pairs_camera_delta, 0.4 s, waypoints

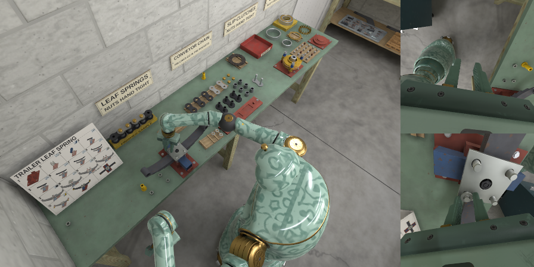R -172 87 1295, -8 71 70, 95 27 -16, 23. L -126 409 950, 0 53 85, -68 -62 38, 27. Base. Camera 1268, 0 -53 -85

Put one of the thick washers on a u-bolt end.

R: position x=+0 y=+5 z=+8 rotation rx=+0.1 ry=-0.3 rz=-0.4 grip=-22 | L: position x=+0 y=+0 z=+1 rotation rx=+0.3 ry=-0.1 rz=-0.1 | base forward=-1 left=+0 turn_left=+0.0
